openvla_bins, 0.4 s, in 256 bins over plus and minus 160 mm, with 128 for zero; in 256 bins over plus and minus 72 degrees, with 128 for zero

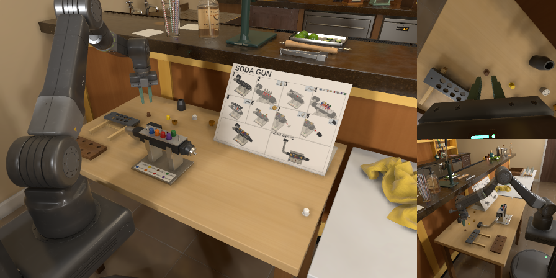R -270 -171 1320, 2 83 55, 97 -15 19, 22. Base. Camera 1416, -2 -84 -54

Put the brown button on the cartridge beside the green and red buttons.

128 150 145 126 128 128 52 128 128 128
